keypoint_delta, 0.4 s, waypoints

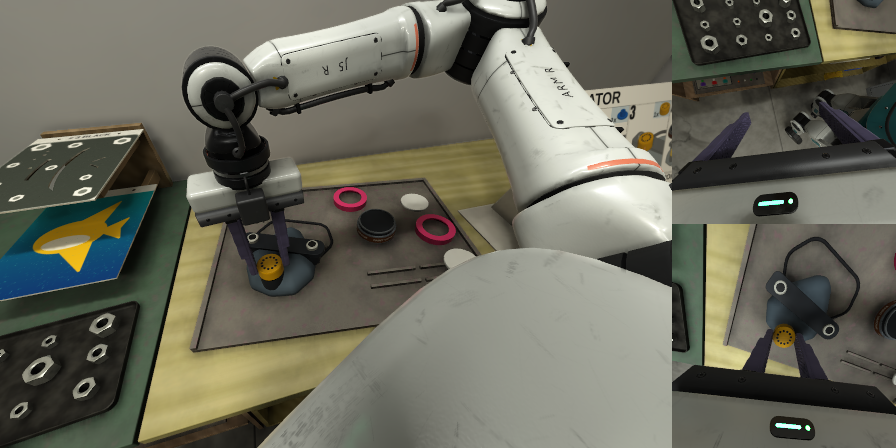R -111 329 264, 0 100 0, 93 0 37, 41. L -382 321 -120, 19 89 41, 95 -28 17, 128. Base. Head -44 43. Camera 413, 0 68 73, 100 0 0

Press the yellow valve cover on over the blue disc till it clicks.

R498501500537501515464501486 L500500501499500499499500499
